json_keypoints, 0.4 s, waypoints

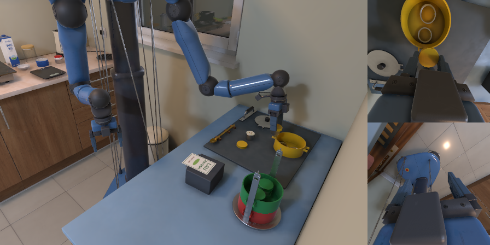R 270 -170 79, 0 0 -100, 0 -100 0, 94. L 432 574 120, 15 7 -99, 46 -89 0, 50. Base. Camera 1140 -186 716, -78 32 -53, 37 93 3
{"right": {"points": [269.8, -170.2, 199.0, 270.0, -113.1, 79.1, 270.0, -227.1, 79.0]}, "left": {"points": [414.4, 564.8, 238.8, 448.4, 542.5, 120.6, 416.2, 604.5, 120.3]}, "base": [0.0, 0.0, 0.000]}

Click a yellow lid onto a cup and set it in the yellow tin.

{"right": {"points": [270.2, -169.9, 198.8, 270.3, -112.8, 78.9, 270.3, -226.8, 78.8]}, "left": {"points": [496.1, 627.9, 239.0, 528.6, 610.2, 120.9, 500.6, 664.2, 120.8]}, "base": [-0.1, -0.2, 0.000]}
